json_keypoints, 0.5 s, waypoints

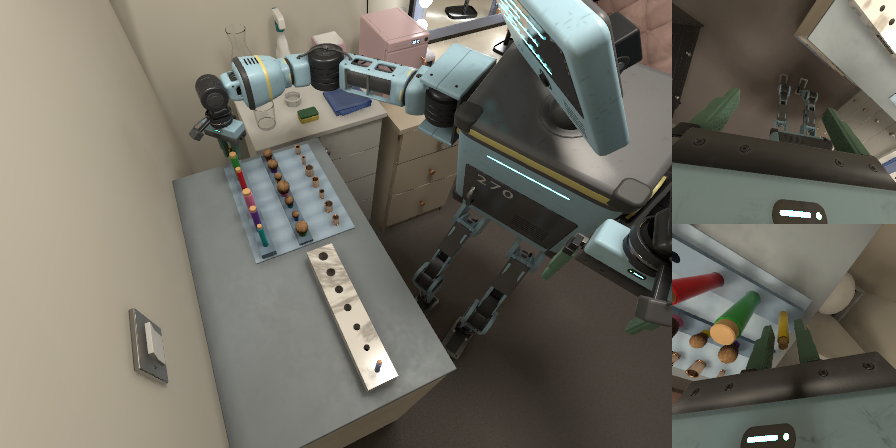R 413 -713 82, 0 0 -100, 34 -94 0, 28. L 362 180 343, 0 0 -100, 0 -100 0, 110. Base. Camera 758 58 818, -41 -40 -82, -69 73 -1
{"right": {"points": [412.6, -713.2, 201.7, 405.0, -691.1, 81.7, 421.0, -735.9, 81.8]}, "left": {"points": [362.3, 180.1, 463.4, 362.1, 115.0, 343.4, 362.0, 245.0, 343.3]}, "base": [0.0, 0.0, 0.000]}

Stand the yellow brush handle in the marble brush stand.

{"right": {"points": [412.5, -713.2, 201.7, 409.6, -704.1, 81.7, 416.4, -722.9, 81.8]}, "base": [-0.1, -0.1, 0.000]}
